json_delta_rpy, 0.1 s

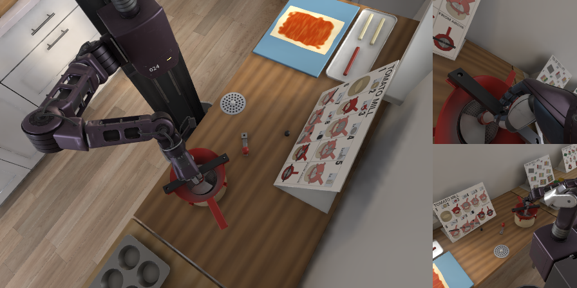R 515 -119 150, 1 -1 -100, 99 -12 1, 19, tips 13 22 104, 19 54 106, 6 54 105, -8 36 47, -18 35 43. Base. Camera 782 -94 883, -39 10 -92, 56 82 -14

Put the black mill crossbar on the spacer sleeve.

{"arm": {"grip": 0.06, "thumb": {"thumb_x": -0.4, "thumb_y": -1.6, "thumb_z": 0.5}}}
